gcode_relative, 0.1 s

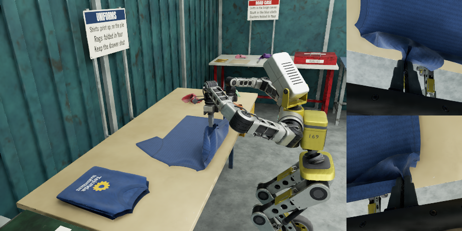R 428 -249 916, 0 0 -100, -3 -100 0, 3. L 443 200 1009, -1 0 -100, -3 -100 0, 5. Base. Camera 90 1535 1620, 37 -85 -37, -93 -37 -5

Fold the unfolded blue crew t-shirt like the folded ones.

T1 G91 G1 X0.0 Y0.0 Z0.0 A0.0 B0.0 C0.0 S1.0
T2 G91 G1 X0.0 Y0.0 Z0.0 A0.0 B0.0 C0.0 S0.0
